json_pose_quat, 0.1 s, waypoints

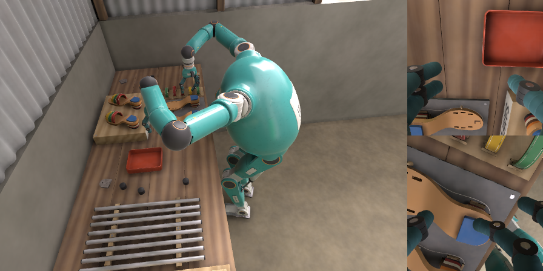R 389 -180 106, 1 0 -100, -70 -71 0, 68, tips 0 -56 146, 12 54 147, -12 4 145. L 385 294 200, -1 0 -100, 95 32 -1, 73, tips 0 46 145, 12 -44 146, -12 -44 147. Base. Camera -45 1010 956, 21 -67 -71, -97 -25 -4
{"right": {"position": [0.389, -0.180, 0.106], "rotation": [0.001, -0.925, 0.380, -0.003], "gripper": 0.068, "thumb": [0.000, -0.056, 0.146], "index": [0.012, 0.054, 0.147], "middle": [-0.012, 0.004, 0.145]}, "left": {"position": [0.385, 0.294, 0.200], "rotation": [0.004, -0.583, -0.812, 0.003], "gripper": 0.073, "thumb": [0.000, 0.046, 0.145], "index": [0.012, -0.044, 0.146], "middle": [-0.012, -0.044, 0.147]}, "base": [0.000, 0.000, 0.000]}

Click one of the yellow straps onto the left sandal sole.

{"right": {"position": [0.409, -0.240, 0.106], "rotation": [-0.001, -0.995, 0.098, -0.003], "index": [0.012, 0.055, 0.147]}, "left": {"rotation": [0.005, -0.581, -0.814, 0.004], "thumb": [0.000, 0.046, 0.146]}, "base": [0.001, 0.000, 0.001]}
